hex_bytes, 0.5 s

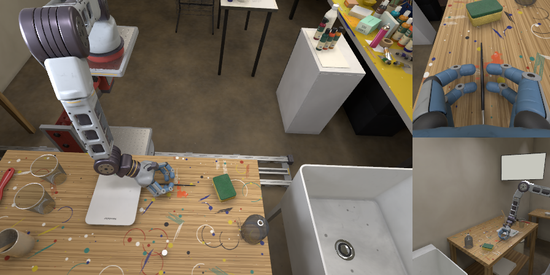R -96 813 359, 76 65 -1, -2 0 -100, 16, tips 18 -16 130, 18 16 131, -18 16 131, -18 -16 131. Camera 832, 4 82 58, 100 -5 0

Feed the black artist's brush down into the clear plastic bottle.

7E97FF818800800800DFB800800800800800800800800800800800800
